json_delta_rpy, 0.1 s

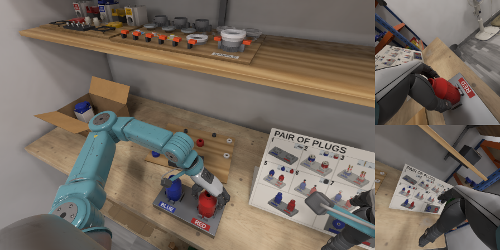R 491 -75 342, 9 11 -99, 99 6 10, 96, tips 15 -12 123, 21 106 124, 4 106 125. L 415 175 102, -1 1 -100, -59 81 1, 64, tips 15 -7 124, 21 -86 126, 4 -86 126. Base. Camera 202 -31 668, 42 64 -65, 84 -55 0

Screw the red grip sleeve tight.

{"left": {"position": {"x": 0.5, "y": 0.2, "z": -0.3}, "rotation": {"roll": -0.1, "pitch": -0.1, "yaw": 10.8}, "grip": 0.64, "thumb": {"thumb_x": 0.0, "thumb_y": -2.3, "thumb_z": 0.0}, "index": {"index_x": 0.0, "index_y": 2.1, "index_z": 0.0}, "middle": {"middle_x": 0.0, "middle_y": 2.6, "middle_z": 0.0}}}
